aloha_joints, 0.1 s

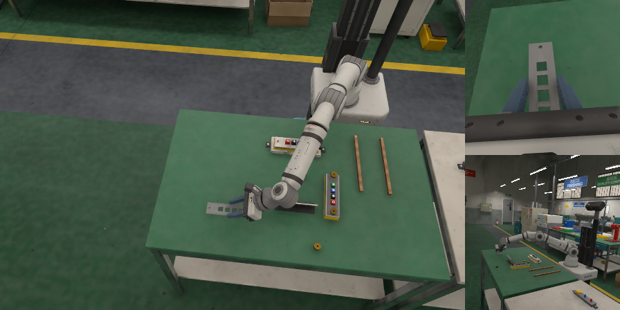R joints 23 63 45 -54 61 -90, 743 -453 64, 1 -76 -65, -100 -1 0, 43. Torso joints 371. Base. Camera 1262 -396 1206, -55 -6 -83, -11 99 0
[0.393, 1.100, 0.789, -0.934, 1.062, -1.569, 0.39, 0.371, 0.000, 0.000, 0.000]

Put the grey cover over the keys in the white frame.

[0.384, 0.963, 0.984, -0.960, 1.036, -1.510, 0.31, 0.371, 0.000, 0.000, 0.000]
